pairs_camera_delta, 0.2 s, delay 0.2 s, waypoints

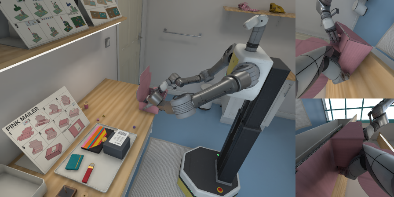R 50 -48 1579, -82 33 48, -30 47 -83, 0, tips 17 41 133, 23 54 135, 6 55 135, -12 56 131. L -22 67 1388, -57 57 59, -30 53 -80, 24, tips 16 -33 133, 25 -73 135, 6 -73 135, -11 -72 131. Base. Camera 851, 7 -83 -55

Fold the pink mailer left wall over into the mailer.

R: position x=-1 y=+2 z=+2 rotation rx=-0.2 ry=-0.1 rz=+0.1 grip=+1 thumb thumb_x=-7 thumb_y=+25 thumb_z=-11 index index_x=-3 index_y=-18 index_z=-9 middle middle_x=+0 middle_y=-5 middle_z=-2 ring ring_x=+0 ring_y=-2 ring_z=-1 | L: position x=-1 y=+7 z=-1 rotation rx=-0.4 ry=+0.1 rz=-0.2 grip=-17 thumb thumb_x=-2 thumb_y=-11 thumb_z=-2 index index_x=-1 index_y=+10 index_z=-2 middle middle_x=+0 middle_y=+4 middle_z=-1 ring ring_x=+0 ring_y=+2 ring_z=+0 | base forward=+0 left=+0 turn_left=+0.0
